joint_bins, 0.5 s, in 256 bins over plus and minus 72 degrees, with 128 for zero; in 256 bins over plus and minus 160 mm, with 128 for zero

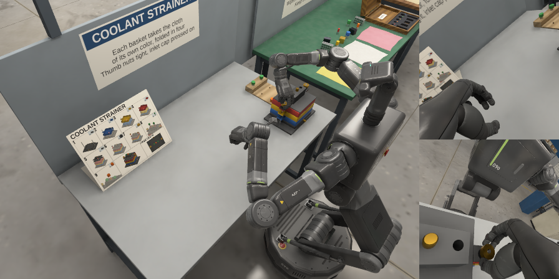R joints 101 26 -90 82 134 -98 -94, 414 -78 159, 0 0 -100, -90 43 0, 20, tips 16 30 124, 25 64 125, 6 66 125, -9 41 57, -21 41 52. L joints 55 76 -32 131 76 -80 42, 398 281 162, -1 -9 -100, -99 17 0, 28, tips 15 -25 124, 24 -68 125, 6 -69 125, -10 -40 66, -22 -39 59. Torso joints 270. Base. Camera -93 1021 1188, 45 -48 -75, -73 -68 0

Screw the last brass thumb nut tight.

129 140 127 140 127 150 156 15 128 130 126 127 127 128 128 127 128 128 130 127 128 129 127 127 128 128 128 128 128 128 76 128 128 128 128 128 128 128 128 128 128 128 128 128 128 128 129 128 128 128
